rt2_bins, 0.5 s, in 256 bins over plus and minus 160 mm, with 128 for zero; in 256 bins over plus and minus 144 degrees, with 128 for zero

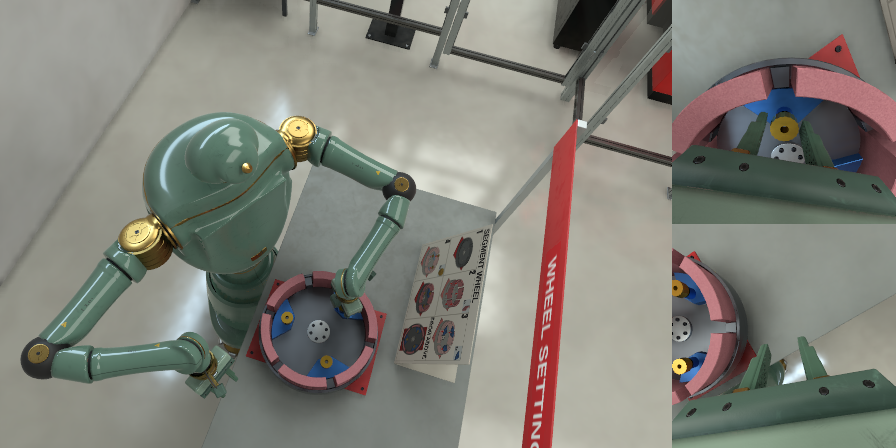R 404 -303 1030, 37 8 -93, 20 -98 0, 39. L 437 91 943, 0 -1 -100, 95 -30 0, 46. Base. Camera 654 -259 2307, -28 34 -90, 68 73 6

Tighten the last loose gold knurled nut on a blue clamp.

0 128 128 128 128 128 128 166 128 128 128 128 128 167 149 128 128 128
